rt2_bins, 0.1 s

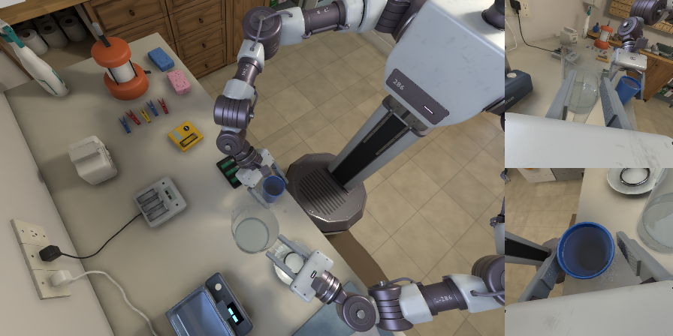R 544 -43 44, -22 71 -67, 95 30 0, 92. L 662 73 127, 24 -97 -10, -97 -24 0, 40. Camera 789 78 760, -30 -29 -91, -80 59 7

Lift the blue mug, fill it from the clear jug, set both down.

0 129 126 130 128 128 128 30 127 131 128 129 129 128 157
